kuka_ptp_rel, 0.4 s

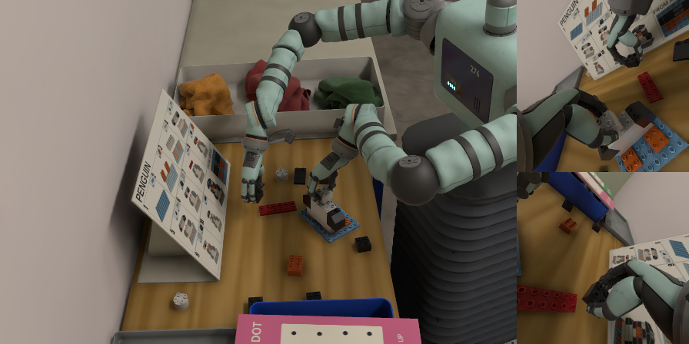R joints 73 50 -81 84 90 -40 15, 570 -128 65, 0 0 -100, 68 73 0, 26, tips 13 18 104, 19 57 106, 5 56 105. L joints 84 22 -85 106 84 -120 158, 427 -29 102, 0 0 -100, -97 -24 0, 26, tips 12 -19 104, 20 -57 105, 6 -58 105. Torso joints 266. Base. Camera 857 950 1083, -21 -73 -65, -94 33 -7

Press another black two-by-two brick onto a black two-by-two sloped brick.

R: PTP_REL {A1 0.08, A2 -0.15, A3 -0.04, A4 0.08, A5 -0.29, A6 -0.06, A7 0.43}
R: GRIP(11.1)
R: SET_thumb({thumb_x -1.4, thumb_y -0.2, thumb_z 0.5})
L: PTP_REL {A1 0.04, A2 0.08, A3 -0.18, A4 0.12, A5 0.41, A6 -0.33, A7 0.73}
L: GRIP(11.4)
